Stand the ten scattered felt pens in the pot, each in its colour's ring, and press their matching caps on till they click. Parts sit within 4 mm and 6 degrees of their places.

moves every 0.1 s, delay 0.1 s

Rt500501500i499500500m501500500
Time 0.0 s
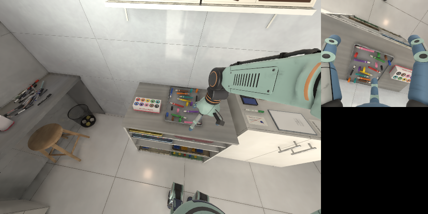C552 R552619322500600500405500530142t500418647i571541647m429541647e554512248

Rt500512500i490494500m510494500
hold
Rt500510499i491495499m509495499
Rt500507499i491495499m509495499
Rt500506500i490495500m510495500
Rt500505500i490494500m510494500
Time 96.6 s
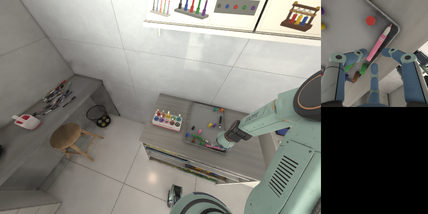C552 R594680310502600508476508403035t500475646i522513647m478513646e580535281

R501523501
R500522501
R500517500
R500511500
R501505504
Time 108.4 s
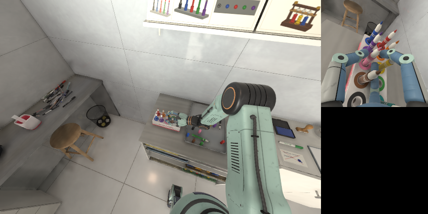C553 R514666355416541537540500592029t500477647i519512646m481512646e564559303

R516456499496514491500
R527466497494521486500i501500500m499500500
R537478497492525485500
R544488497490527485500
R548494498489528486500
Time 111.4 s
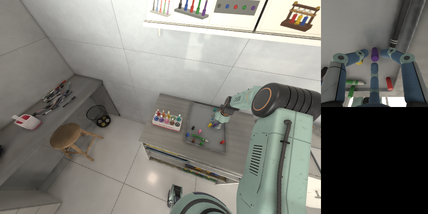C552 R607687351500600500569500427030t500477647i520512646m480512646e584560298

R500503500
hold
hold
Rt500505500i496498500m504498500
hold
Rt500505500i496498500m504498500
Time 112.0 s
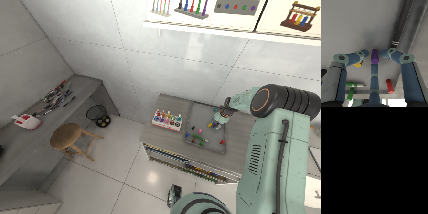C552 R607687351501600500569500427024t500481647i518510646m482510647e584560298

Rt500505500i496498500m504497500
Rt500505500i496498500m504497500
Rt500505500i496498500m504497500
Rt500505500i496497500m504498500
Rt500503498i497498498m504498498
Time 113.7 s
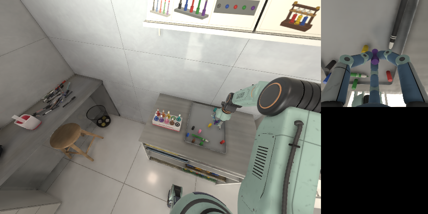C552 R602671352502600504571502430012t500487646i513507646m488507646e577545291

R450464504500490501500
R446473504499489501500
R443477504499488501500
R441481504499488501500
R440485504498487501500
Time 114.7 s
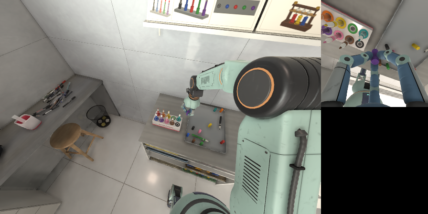C552 R540649355499600501595501468012t500487646i513507646m488507646e547534286

R439497504499488500500
R440498504500488500500
R444499503500489501500
R454500503500492501500
R466501502500494500500
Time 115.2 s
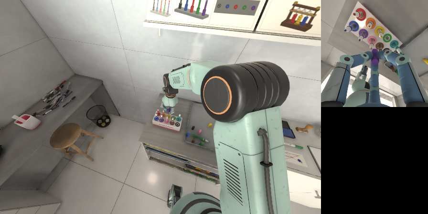C552 R508647357499600500599501489012t500487646i513507646m488507646e532539288

R482501502
R495500500500499501500
hold
R501500500
Ri484493491
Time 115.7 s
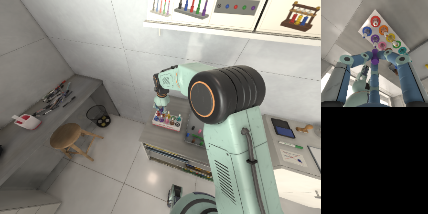C552 R501647357499600500600501493012t500487646i513507646m488507646e530540289

hold
R500505500
R501515500501500501500
R501521500
R500521500
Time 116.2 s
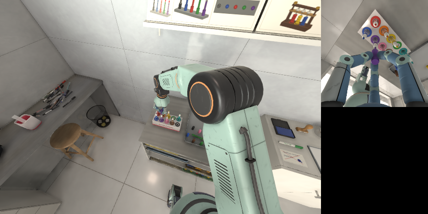C552 R502652358498600501600502493012t500488646i512508646m487507646e530542290

R500519500
R500516500501500500500
R500513499
R500510499
R500508500
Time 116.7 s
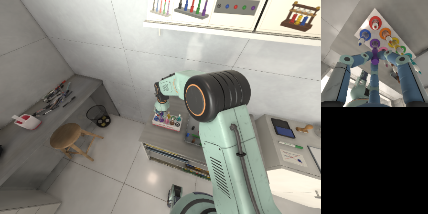C552 R502661357498600502600502493012t500488646i512508646m487507646e529546293

R500506500
R500506500
hold
hold
R501503500t500508496i489494494m512494494
R501501500t500503498i496498498m504498498
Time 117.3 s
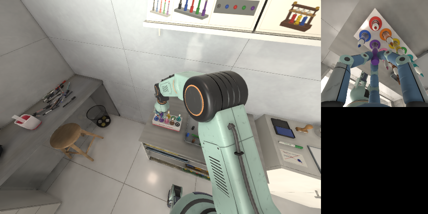C552 R502661358498600502600502493012t500488646i512508645m487507646e529546293

R500500500t500499500i501500500m499500500
R500500500t500497500i502502500m497501500
R500500500t500495500i504502500m496502500
Ri503502500
Rt500496500i502501500m499501500
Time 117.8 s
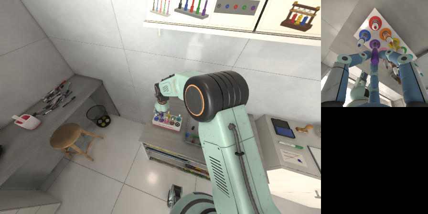C552 R502661357498600502600502493021t500482646i516510646m483509646e529546293

Rm499501500
R500498500500499500500t500493501i505502501m495503501
R503489500500494500500
R507480500501488500500i504502501m496503501
R518480500501481500500
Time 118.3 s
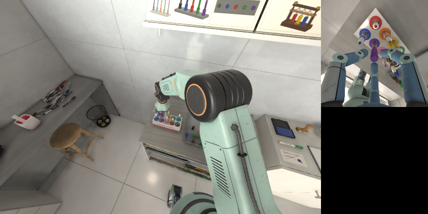C552 R503657357498600502600502502033t500475647i521512647m479512647e530543291

R529485499501474500500i501501500m499501500
R538490499500470499500
R543494500500470499500
R546497500500469499500
R548498500500469499500
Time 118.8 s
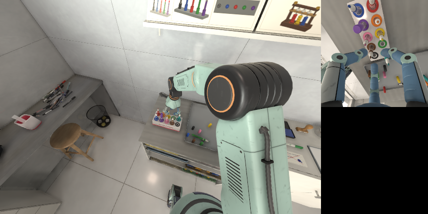C552 R523652357498600502584501554035t500475647i522513647m478513647e541537288

R550500500500469499500
R551502499499469499500
R551504499499470498500
R552505499500470499500
R553506499500469499500
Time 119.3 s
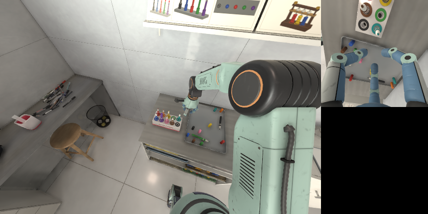C552 R552653357498600501541500591035t500475647i522513647m478513647e554537289

R553507499500469499500
R554509500500469499500
R554510500500469499500
R551511499501469499500
R551512499501468499500
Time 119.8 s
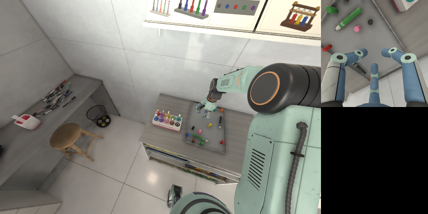C552 R581658356499600500484499599035t500475647i522513647m478513647e567541290

R550514499501469499500
R548516499501470498500
R547519499500469498500
R544520500500469499500
R540524500500469499500
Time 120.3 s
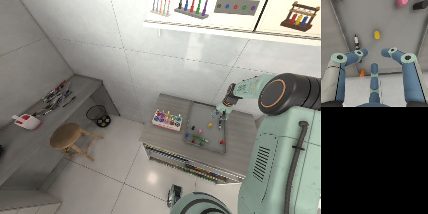C552 R607667356500600501433499574035t500475647i522513647m478513647e581550293

R536527500500470499500
R525529500500474500500
R515527500500480500500
R506517499500489499500
hold
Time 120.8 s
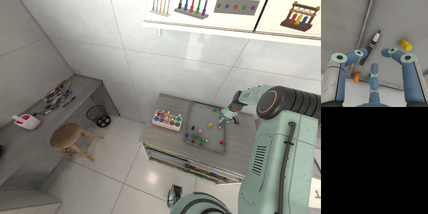C552 R619680356500600500409500541035t500475647i522513647m478513647e589562297

hold
R500499501500500500500
hold
R500500500
R500502499
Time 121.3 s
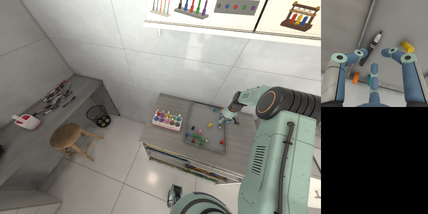C552 R619680356500600500409500540035t500475647i522513647m478513647e589562297

R501510499
R501519499500501500500
R501524499
R500523499
R500518499
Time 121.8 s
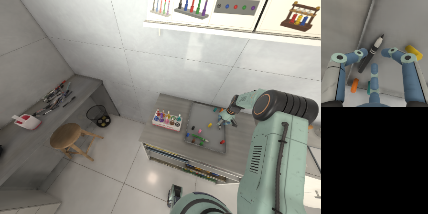C552 R619690355500600500409500541035t500475647i522513647m478513647e590568299

R500511500
R500505500
hold
hold
Rt500506500i496497500m504498500
hold
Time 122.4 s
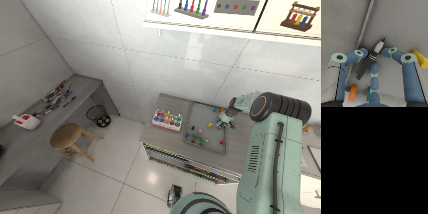C552 R619692355500600500409500541034t500475647i521512647m478512647e590570300

Ri496497500m504497500
R499502501t500506499i495498500m504497500
Rt500506499i496498500m504497500
Rt500506500i495498500m505498500
Rt500500499i499500500m505498500
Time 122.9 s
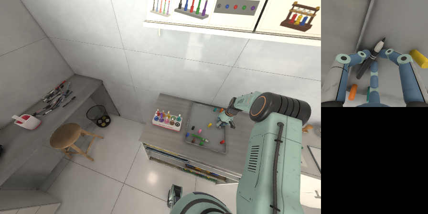C552 R619692356500600500409500541021t500481647i516509647m483509647e590570300

Rt500505497i495497497m505497497
Rt500511495i488492493m511492493
Rt500518491i481488488m518489488
Rt500519491i484488489m516488489
Ri487489491m513490491
